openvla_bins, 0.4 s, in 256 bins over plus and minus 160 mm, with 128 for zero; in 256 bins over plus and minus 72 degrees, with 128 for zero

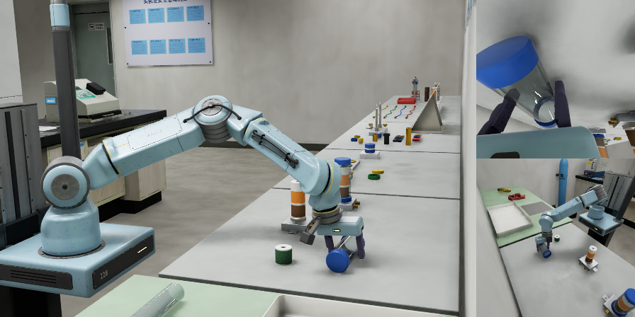R 228 222 1351, 22 93 30, -87 5 49, 61. Camera 498, -3 -98 -18

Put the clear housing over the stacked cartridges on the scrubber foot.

127 128 122 144 127 118 165
